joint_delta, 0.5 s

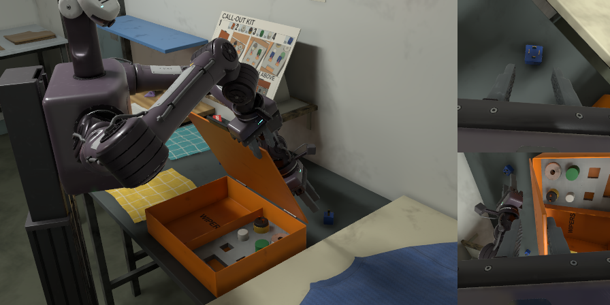R joints 150 68 -118 124 -74 29 36, 434 -212 1117, 30 33 -90, -83 -38 -41, 32. L joints 84 10 -100 77 -50 -27 -52, 615 -71 847, 54 -21 -82, -37 -93 0, 49. Torso joints 684. Base. Camera 175 -1244 1646, 15 88 -45, 98 -20 -6

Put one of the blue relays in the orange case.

R500501500499499500499499 L478452482393546536446500 B500500500
